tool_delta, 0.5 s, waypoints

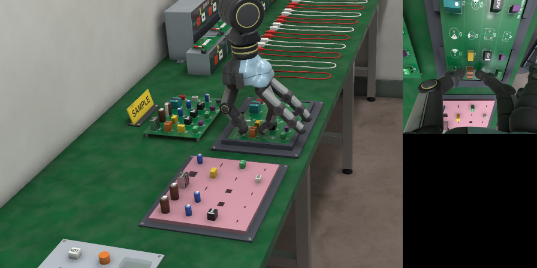R 60 704 1419, 4 100 -2, 94 -4 -35, 24, tips 0 -25 176, 30 124 157, 0 22 178, -30 124 158. Camera 736, -4 45 89, 100 9 0

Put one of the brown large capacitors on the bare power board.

R454489468500500500499t500500499i500500500m500500500r500501498
